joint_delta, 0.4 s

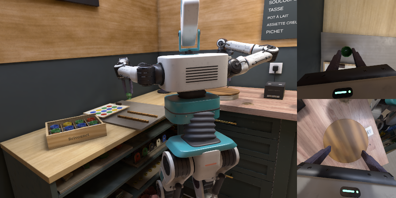R joints 153 79 -131 118 -71 104 -143, 338 -384 213, 0 0 -100, 0 100 0, 128. L joints 90 19 -75 34 -99 89 -21, 680 243 122, 15 -10 -98, -59 -81 0, 45. Torso joints 327. Base. Camera -889 473 457, 94 -24 -25, -26 -97 -5

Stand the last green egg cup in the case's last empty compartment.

R500501500500500500500500 L509665517761521566643490
